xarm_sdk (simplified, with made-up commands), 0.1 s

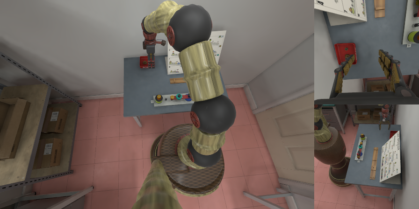R 656 206 167, 0 1 -100, -100 0 0, 80. Camera 35 192 904, 36 -2 -93, -4 -100 0
arm.set_servo_cartesian([655.9, 206.0, 167.2, 179.8, 0.3, -90.1])
arm.set_gripper_position(518)

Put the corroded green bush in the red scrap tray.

finish()
